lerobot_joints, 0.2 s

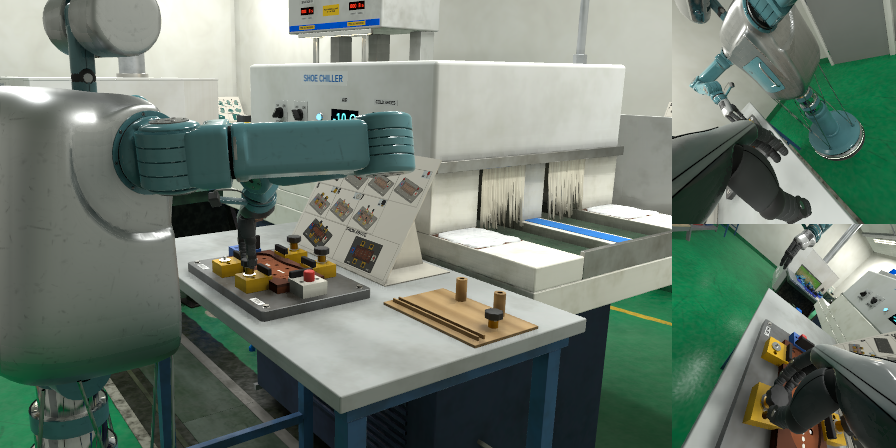R joints 103 43 -108 138 52 -52 54, 361 -61 83, 0 -1 -100, 59 81 -1, 23, tips 14 28 124, 24 67 125, 6 66 124. L joints 89 70 -75 77 122 -106 -101, 419 423 152, 0 0 -100, 43 90 0, 64, tips 15 -7 124, 21 -87 126, 4 -86 125. Torso joints 292. Base. Camera -454 -997 442, 74 64 -23, 66 -75 1
{"right_j1.pos": 102.6, "right_j2.pos": 42.9, "right_j3.pos": -107.7, "right_j4.pos": 137.5, "right_j5.pos": 52.0, "right_j6.pos": -52.3, "right_j7.pos": 53.9, "right_grip.pos": 24, "right_thumb_x.pos": 13.6, "right_thumb_y.pos": 28.2, "right_thumb_z.pos": 123.7, "right_index_x.pos": 23.7, "right_index_y.pos": 66.7, "right_index_z.pos": 125.1, "right_middle_x.pos": 6.4, "right_middle_y.pos": 66.3, "right_middle_z.pos": 124.2, "left_j1.pos": 89.3, "left_j2.pos": 69.7, "left_j3.pos": -74.8, "left_j4.pos": 77.0, "left_j5.pos": 121.8, "left_j6.pos": -106.4, "left_j7.pos": -101.3, "left_grip.pos": 67, "left_thumb_x.pos": 15.0, "left_thumb_y.pos": -6.9, "left_thumb_z.pos": 124.4, "left_index_x.pos": 21.1, "left_index_y.pos": -86.6, "left_index_z.pos": 125.7, "left_middle_x.pos": 3.9, "left_middle_y.pos": -86.1, "left_middle_z.pos": 125.2, "t1.pos": 292.4, "forward.pos": 0.0, "left.pos": 0.0, "turn_left.pos": 0.0}

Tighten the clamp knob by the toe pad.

{"right_j1.pos": 96.4, "right_j2.pos": 35.1, "right_j3.pos": -102.2, "right_j4.pos": 141.6, "right_j5.pos": 42.1, "right_j6.pos": -78.9, "right_j7.pos": 86.9, "right_grip.pos": 9, "right_thumb_x.pos": 15.5, "right_thumb_y.pos": 38.7, "right_thumb_z.pos": 121.2, "right_index_x.pos": 23.2, "right_index_y.pos": 61.2, "right_index_z.pos": 124.1, "right_middle_x.pos": 6.3, "right_middle_y.pos": 62.2, "right_middle_z.pos": 123.2, "left_j1.pos": 89.3, "left_j2.pos": 69.6, "left_j3.pos": -74.8, "left_j4.pos": 76.8, "left_j5.pos": 121.8, "left_j6.pos": -106.5, "left_j7.pos": -101.4, "left_grip.pos": 67, "left_thumb_x.pos": 15.0, "left_thumb_y.pos": -6.9, "left_thumb_z.pos": 124.4, "left_index_x.pos": 21.2, "left_index_y.pos": -87.0, "left_index_z.pos": 125.8, "left_middle_x.pos": 3.9, "left_middle_y.pos": -85.7, "left_middle_z.pos": 125.3, "t1.pos": 292.5, "forward.pos": 0.0, "left.pos": 0.0, "turn_left.pos": 0.0}
